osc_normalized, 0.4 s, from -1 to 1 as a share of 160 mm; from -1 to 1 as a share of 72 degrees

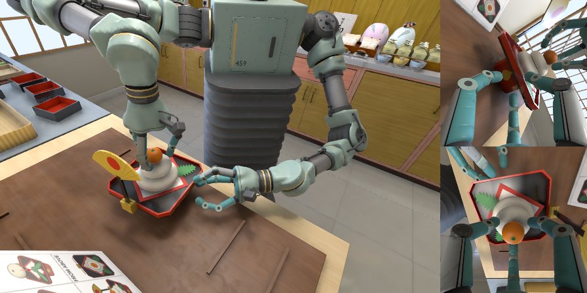R 417 -290 165, 0 0 -100, 35 -94 1, 55, tips 0 -36 147, 31 18 146, -31 18 147. L 446 -182 74, -1 -99 -12, 0 -12 99, 46, tips 0 31 146, 27 -15 146, -27 -15 147. Base. Camera 816 -183 515, -77 10 -63, 8 100 5

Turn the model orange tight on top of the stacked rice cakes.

[0.000, 0.000, 0.000, 0.000, 0.000, 0.000, 0.23, 0.000, 0.000, 0.000, 0.000, 0.000, 0.000, 0.000, 0.000, 0.000, -0.002, 0.040, 0.002, 0.000, 0.000, 0.000, 0.36, 0.000, 0.000, 0.000, 0.000, 0.000, 0.000, 0.000, 0.000, 0.000, 0.000, 0.000, 0.000]
